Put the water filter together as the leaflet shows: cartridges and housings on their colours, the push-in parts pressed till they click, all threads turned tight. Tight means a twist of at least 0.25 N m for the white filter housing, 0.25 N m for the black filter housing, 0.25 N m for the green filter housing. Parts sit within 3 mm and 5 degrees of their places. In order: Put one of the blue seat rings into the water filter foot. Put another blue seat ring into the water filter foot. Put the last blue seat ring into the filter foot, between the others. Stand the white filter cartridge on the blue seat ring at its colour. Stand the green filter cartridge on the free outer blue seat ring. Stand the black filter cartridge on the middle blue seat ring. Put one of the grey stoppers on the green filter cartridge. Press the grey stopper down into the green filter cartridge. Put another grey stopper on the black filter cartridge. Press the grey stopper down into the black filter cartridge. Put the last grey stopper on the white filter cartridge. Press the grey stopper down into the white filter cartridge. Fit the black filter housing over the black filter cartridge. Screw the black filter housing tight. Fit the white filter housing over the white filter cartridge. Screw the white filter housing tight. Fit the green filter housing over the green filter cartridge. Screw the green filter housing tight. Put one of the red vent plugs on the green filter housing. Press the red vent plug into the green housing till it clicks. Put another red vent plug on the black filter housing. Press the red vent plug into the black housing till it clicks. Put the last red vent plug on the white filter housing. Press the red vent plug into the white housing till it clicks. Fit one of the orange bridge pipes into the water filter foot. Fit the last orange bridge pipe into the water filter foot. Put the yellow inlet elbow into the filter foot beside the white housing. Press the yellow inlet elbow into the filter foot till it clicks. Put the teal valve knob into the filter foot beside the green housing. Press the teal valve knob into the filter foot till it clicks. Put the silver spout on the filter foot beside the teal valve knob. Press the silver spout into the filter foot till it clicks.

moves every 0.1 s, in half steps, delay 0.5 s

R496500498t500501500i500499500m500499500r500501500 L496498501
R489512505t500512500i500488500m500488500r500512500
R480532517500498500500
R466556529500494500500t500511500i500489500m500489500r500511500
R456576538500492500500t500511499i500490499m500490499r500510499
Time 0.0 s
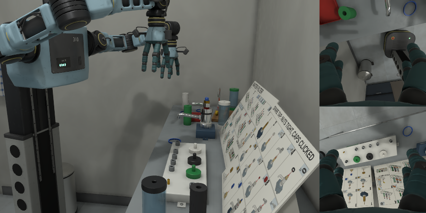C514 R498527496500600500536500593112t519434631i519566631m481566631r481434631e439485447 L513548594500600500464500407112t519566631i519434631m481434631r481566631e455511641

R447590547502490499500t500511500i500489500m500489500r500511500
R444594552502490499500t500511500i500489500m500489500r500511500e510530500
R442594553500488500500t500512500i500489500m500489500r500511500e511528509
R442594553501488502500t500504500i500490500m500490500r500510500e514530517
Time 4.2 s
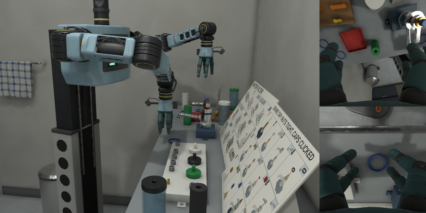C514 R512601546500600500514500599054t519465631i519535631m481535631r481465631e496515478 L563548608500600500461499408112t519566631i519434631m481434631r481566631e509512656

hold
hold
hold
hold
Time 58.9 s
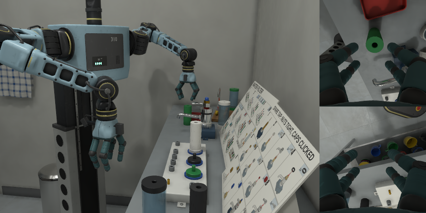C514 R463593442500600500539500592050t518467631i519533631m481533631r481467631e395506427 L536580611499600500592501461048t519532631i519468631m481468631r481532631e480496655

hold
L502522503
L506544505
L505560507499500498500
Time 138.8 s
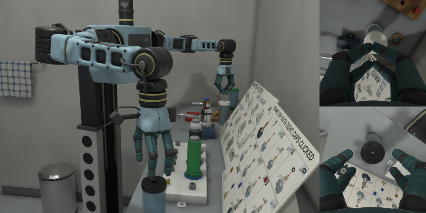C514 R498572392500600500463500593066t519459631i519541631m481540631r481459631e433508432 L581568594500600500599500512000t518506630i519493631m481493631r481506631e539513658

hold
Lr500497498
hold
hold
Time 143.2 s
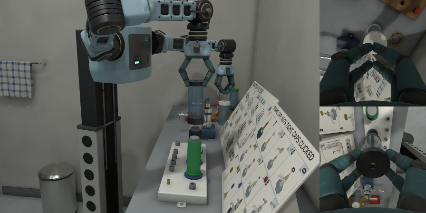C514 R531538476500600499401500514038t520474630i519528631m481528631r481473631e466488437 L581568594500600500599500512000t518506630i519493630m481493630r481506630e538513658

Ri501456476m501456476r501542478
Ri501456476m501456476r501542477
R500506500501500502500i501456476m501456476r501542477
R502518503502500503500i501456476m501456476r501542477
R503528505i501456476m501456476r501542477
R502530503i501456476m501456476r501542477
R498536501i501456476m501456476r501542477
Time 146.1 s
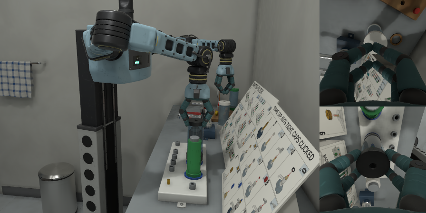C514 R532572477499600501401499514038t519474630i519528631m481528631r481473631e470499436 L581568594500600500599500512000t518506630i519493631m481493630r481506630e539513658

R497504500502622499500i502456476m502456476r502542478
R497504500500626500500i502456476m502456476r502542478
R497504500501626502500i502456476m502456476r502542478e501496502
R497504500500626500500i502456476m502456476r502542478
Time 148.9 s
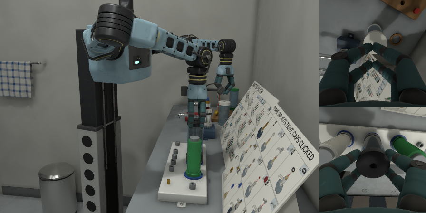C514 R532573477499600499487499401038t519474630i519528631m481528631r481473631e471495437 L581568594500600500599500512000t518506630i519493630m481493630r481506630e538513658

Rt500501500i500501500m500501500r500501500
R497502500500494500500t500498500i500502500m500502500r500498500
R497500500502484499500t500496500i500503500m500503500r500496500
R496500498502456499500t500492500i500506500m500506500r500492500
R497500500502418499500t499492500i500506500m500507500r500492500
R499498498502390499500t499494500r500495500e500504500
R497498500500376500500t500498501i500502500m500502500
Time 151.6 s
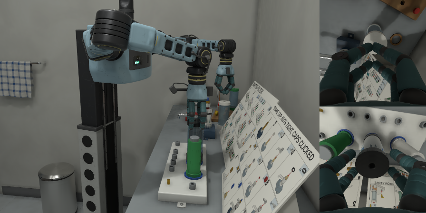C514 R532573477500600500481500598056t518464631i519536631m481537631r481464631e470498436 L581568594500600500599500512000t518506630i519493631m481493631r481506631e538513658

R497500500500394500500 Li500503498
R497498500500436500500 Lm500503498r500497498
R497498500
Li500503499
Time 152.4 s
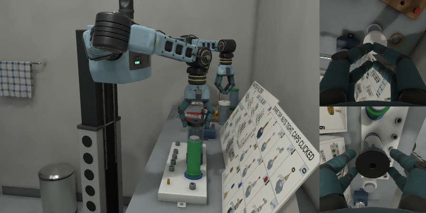C514 R532573477500600500400500501056t518464631i519536631m481536631r481464631e470500435 L581568594500600500599500512000t518506630i519493630m481493630r481506630e538513658

R497500500500504500500t500512500i500488500m500488500r500512500
R497500500500506500500t500502499i500497499m500498499r500503499
R497500500500514500500t500507498i500489498m500490498r500510498 Li500504499
R497500500500528500500t500512496i500481495m500482495r500517495e504496502
R497500500500548500500t500513496i500481495m500481495r500519495
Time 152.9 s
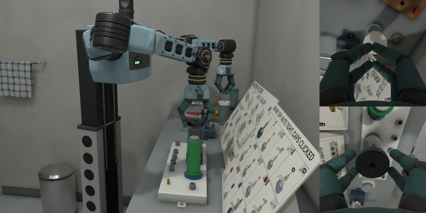C514 R532573477500600500400500498052t518466631i519535631m481535631r481466631e470500435 L581568594500600500599500512000t518506630i519493630m481493630r481506630e538513658

R497500500502570499500
R497500500502594499500e501496502
R497500500500612500500
R497500500500624500500 Lm500504499
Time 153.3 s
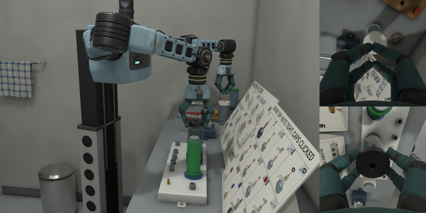C514 R532573477500600500400500502043t519471631i519530631m481530631r481471631e470500435 L581568594500600500599500512000t518506630i519493630m481493630r481506630e538513658

R497500500499630498500e505494504
R496500501499632498500
R496500501500630500500
R498500501500630500500
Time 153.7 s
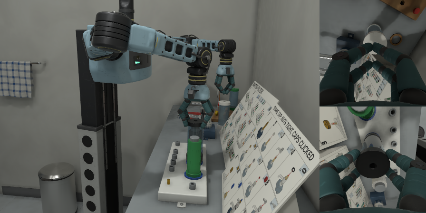C514 R532573477500600501409500540041t519472630i519529631m481528631r481472631e469500435 L581568594500600500599500512000t518506630i519493631m481493630r481506630e538513658

R498500501500630500500e508496504
R497500502500632500500
R497500502500632500500
R498500501500632500500e504496502
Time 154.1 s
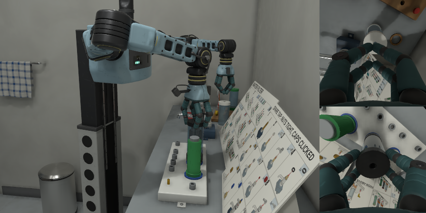C514 R532573477501600500474500597041t519472630i519529631m481528631r481472631e469499436 L581568594500600500599500512000t518506630i519493631m481493630r481506630e538513658

R498500501500630500500
R498500501500630500500e505492504
R498502501500630500500
R498502501500632500500
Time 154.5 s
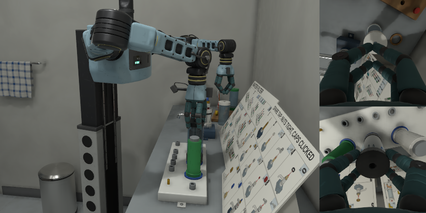C514 R532573477500600500552500585041t519472630i519529631m481528631r481472631e470498436 L581568594500600500599500512000t518506630i519493631m481493630r481506630e538513658

R498502501500632500500e504496502
R498502501500632500500
R498502501500630500500
R498502501500630500500e504496502
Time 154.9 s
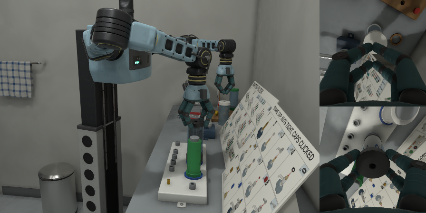C514 R532573477500600500598500521041t519472630i519529631m481528631r481472631e470497436 L581568594500600500599500512000t518506630i519493631m481493630r481506630e538513658

R498502501500632500500
R498502501500632500500
R498502501500632500500e501494502
R498502501502606499500
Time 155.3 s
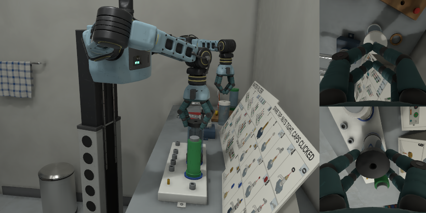C514 R532573477500600500582500443041t519472630i519529631m481528631r481472631e471497436 L581568594500600500599500512000t518506630i519493631m481493630r481506630e539513658

R498502501500564500500
hold
hold
hold
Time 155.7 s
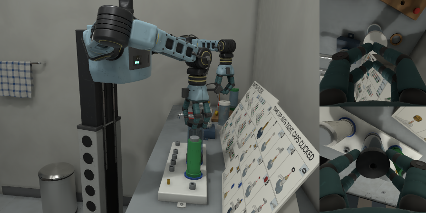C514 R532574477499600500514500401041t519472630i519529631m481528631r481472631e471496437 L581568594500600500599500512000t518506630i519493631m481493630r481506630e539513658

Li500503498
Rt500506499i500490498m500491498r500509498
Rt500501500i500501500m500501500r500501500
R497500500502492499500t500498500i500502500m500502500r500498500
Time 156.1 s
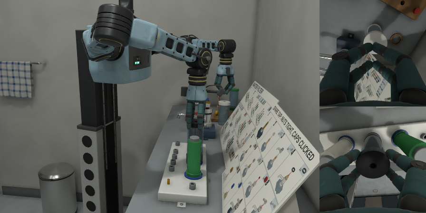C514 R532574477499600500476500403041t519472630i519529631m481529631r481472631e471496437 L581568594500600500599500512000t518506630i519493631m481493630r481506630e539513658

R497498500502482499500t500496500i500504500m500504500r500496500
R497498500500454500500t500493500i500505500m500505500r500493500
R497498500500418500500t500494500i500505500m500506500r500493500
R497500500500388500500i500503500m500504500r500496500e503502500
R497500500500374500500i500501500m500502500
R497498500500370500500
R497498500500370500500e499502498
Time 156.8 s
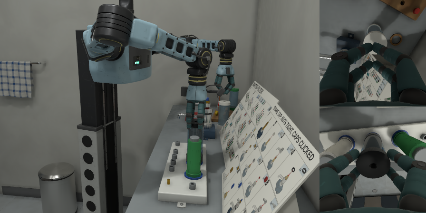C514 R532574477499600500483500402048t519469630i519533631m481532631r481469631e471496437 L581568594500600500599500512000t518506630i519493630m481493630r481506630e538513658

R497498500502370499500
R497500500502370499500
R497500500500370500500e504502502
R498500501500370500500
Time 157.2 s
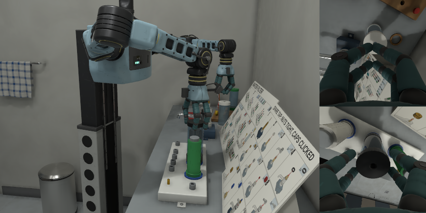C514 R532574477499600500548500412056t519464630i519536631m481536631r481464631e471497436 L581568594500600500599500512000t518506630i519493630m481493630r481506630e538513658

R500500500500370500500
R498500501500370500500
R497500500500370500500e504500502
R497498500500370500500
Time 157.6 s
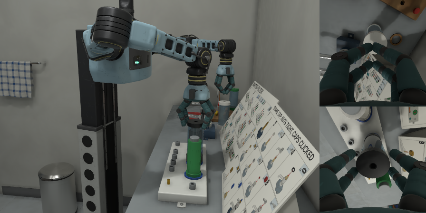C514 R532573477500600500594500465056t519464630i519536631m481536631r481464631e470497436 L581568594500600500599500512000t518506630i519493630m481493630r481506630e538513658

R497498500500370500500
R497498500500370500500
R497500500500370500500e503504500 Li500504499
R497500500500370500500
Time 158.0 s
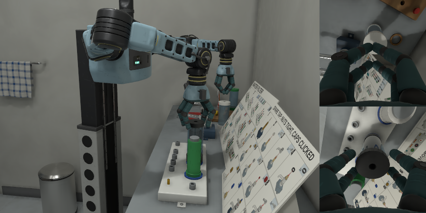C514 R532574477500600500585500552056t519464630i519536631m481536631r481464631e470498436 L581568594500600500599500512000t518506630i519493630m481493630r481506630e538513658

R497500500500370500500
R497500500500370500500e504500502
R497498500500370500500
R498498501500370500500
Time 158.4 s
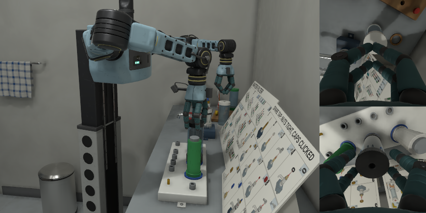C514 R532573477500600500521500598056t519464630i519536631m481536631r481464631e470499436 L581568594500600500599500512000t518506630i519493630m481493630r481506630e538513658

R498498501499370498500e504500502
R497500500499370498500
R497500500500394500500
R497500500500438500500
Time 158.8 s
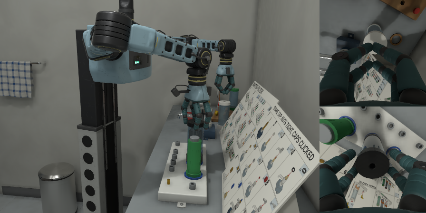C514 R532574477500600500452500588056t519464630i519536631m481536631r481464631e470499436 L581568594500600500599500512000t518506630i519493631m481493630r481506630e538513658

hold
R497498500500494500500
hold
hold
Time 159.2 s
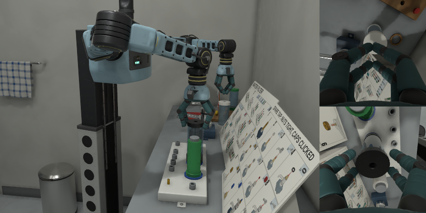C514 R532573477500600500403500526056t519464630i519536631m481536631r481464631e470499436 L581568594500600500599500512000t518506630i519493631m481493630r481506630e538513658

hold
Rt500512500i500488500m500488500r500512500
R498500501502502499500
R498500501502504499500t500512500i500488500m500488500r500512500
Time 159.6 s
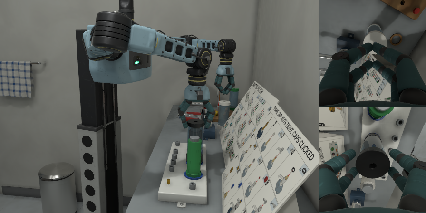C514 R532573477500600500400500498056t519464630i519536631m481536631r481464631e470500436 L581568594500600500599500512000t518506630i519493631m481493630r481506630e538513658

R497500500500508500500t500501499i500497499m500497499r500503499
R497500500500522500500t500506498i500489497m500489497r500510497
R497500500500538500500t499511497i500481495m500481495r500517495
R497500500500562500500r500518495
R497500500500582500500i500482495e505492504
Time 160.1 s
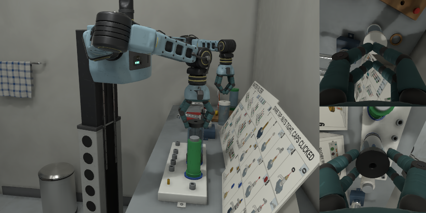C514 R532573477500600500400500498043t519470631i519530631m481530631r481470631e470500436 L581568594500600500599500512000t518506630i519493631m481493630r481507630e538513658

R497500500500604500500
R498500501499618498500
R498500501499626498500
R497500500500630500500e504498502
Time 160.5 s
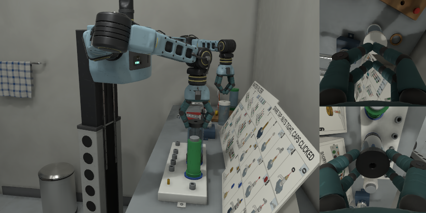C514 R532574477500600500401500515041t519471630i519529631m481529631r481472631e470500435 L581568594500600500599500512000t518506630i519493631m481493630r481506630e538513658

R497500500500632500500
R497500500500632500500
R497500500500632500500e504498502
R497500500500630500500
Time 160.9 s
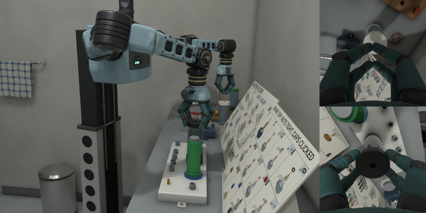C514 R532574477500600500430500571041t519471630i519528631m481529631r481472631e470499436 L581568594500600500599500512000t518506630i519493631m481493630r481506630e538513658

R498500501500630500500e504494502
R498502501500630500500
R497502500500632500500e505492504
R497502500500632500500
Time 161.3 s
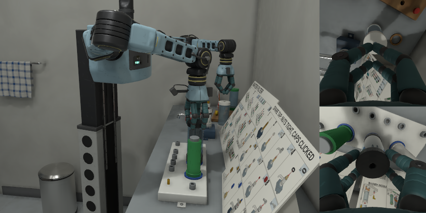C514 R532574477500600500504500600041t519471630i519528631m481529631r481472631e470499436 L581568594500600500599500512000t518506630i519493631m481493630r481507630e538513658

R498502501500632500500
R498502501500630500500
R497502500499630498500e505494504
R498502501499630498500
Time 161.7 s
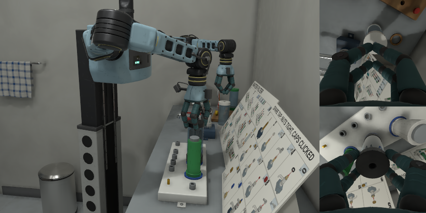C514 R532574477500600500575500566041t519471630i519528631m481529631r481472631e470498436 L581568594500600500599500512000t518506630i519493631m481493630r481506630e538513658

R498502501500632500500 Li500503499
R498502501500632500500
R497502500500632500500e500496500 Li500503498
R498502501500630500500
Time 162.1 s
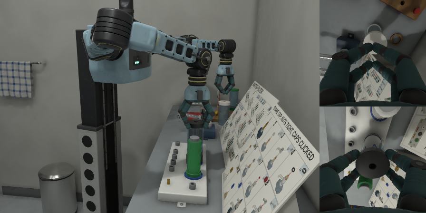C514 R532574477500600500600500490041t519471630i519528631m481529631r481472631e470498436 L581568594500600500599500512000t518506630i519493631m481493630r481506630e538513658

R498502501500630500500
R498502501500624500500e505494504
R498502501500586500500
R498502501499544498500
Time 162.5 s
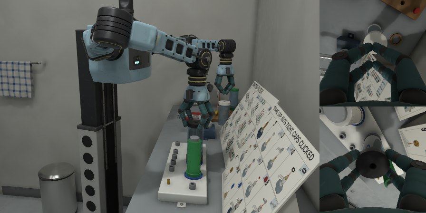C514 R532574477500600500569500427041t519471630i519528631m481529631r481472631e471497436 L581568594500600500599500512000t518506630i519493631m481493630r481507630e539513658

hold
hold
hold
Rt500508498i500487497m500487497r500513497
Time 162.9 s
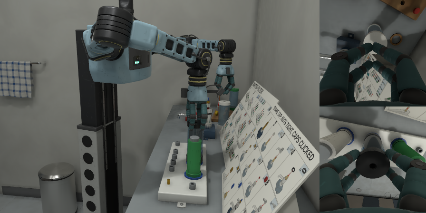C514 R532574477499600500487500401041t518471630i519528631m481529631r481472631e471496437 L581568594500600500599500512000t518506630i519493630m481493630r481507630e539513658

R498502501500496500500t500503499i500496499m500496499r500505499
R498500501500486500500t500499500i500501500m500501500r500499500
R497498500500472500500t500497500i500503500m500503500r500497500
R497498500500436500500t500495500i500504500m500504500r500495500 Lm500503499
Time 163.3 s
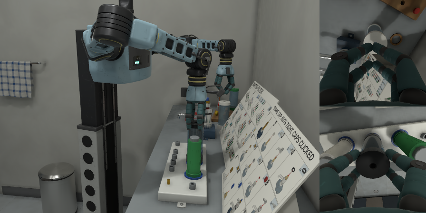C514 R532574477500600500476500403041t519471630i519529631m481529631r481472631e471496437 L581568594500600500599500512000t518506630i519493630m481493630r481506630e539513658

R497500500500402500500t500493500i500506500m500506500r500493500
R497500500500378500500t500495501i500504500e503506500
R497498500500372500500t500498501m500503500r500497500
R497498500500370500500e504500502
R497498500501370502500
